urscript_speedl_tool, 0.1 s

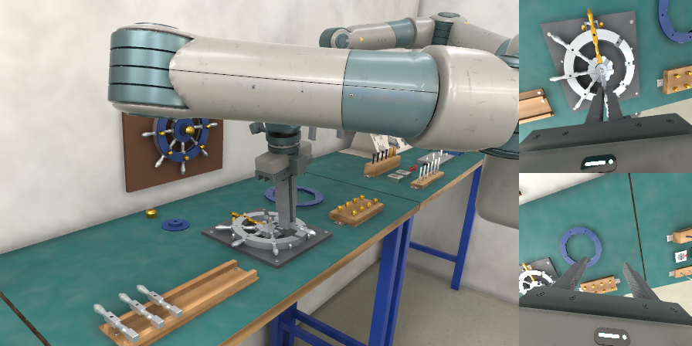R 204 229 1160, 0 100 0, 90 0 43, 87. L 75 352 810, 11 99 13, 66 -17 73, 9. Base. Camera 1186, 1 29 96, 100 -4 0

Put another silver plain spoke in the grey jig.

speedl(in_tool([0.000, 0.000, 0.000, 0.00, 0.00, 0.00]), a=5) # right
rq_move(82) # right
speedl(in_tool([0.005, 0.000, 0.013, -0.03, -0.05, -0.06]), a=5) # left
rq_move(255) # left
set_base([0.000, 0.000, 0.00])
